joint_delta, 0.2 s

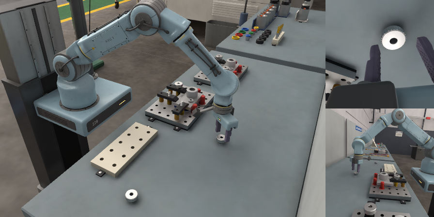R joints -7 52 8 83 -22 52 -48, 648 116 43, 1 0 -100, 79 -62 1, 50. Torso joints 504. Base. Camera 871 -672 667, -42 72 -56, 86 51 0

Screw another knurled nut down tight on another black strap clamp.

R501505501500502495501500
